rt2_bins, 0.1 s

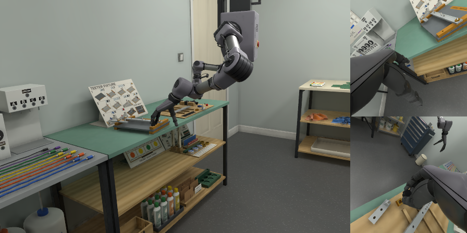R 351 -396 116, 0 0 -100, -26 97 0, 17, tips 15 30 124, 22 62 126, 5 63 125, -12 43 56, -28 40 51. L 320 387 132, 0 0 -100, -100 0 0, 96, tips 15 12 123, 26 -105 124, 5 -106 125, -16 -106 122, -40 -102 103. Base. Camera -216 1681 541, 34 -91 -26, -94 -34 -4

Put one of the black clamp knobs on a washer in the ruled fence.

0 128 128 128 128 128 128 248 128 128 128 128 128 128 128 128 128 128 128 128 128 128 128 128 128 128 128 128 128 0 128 128 128 128 128 128 128 128 128 128 128 128 128 128 128 131 142 134
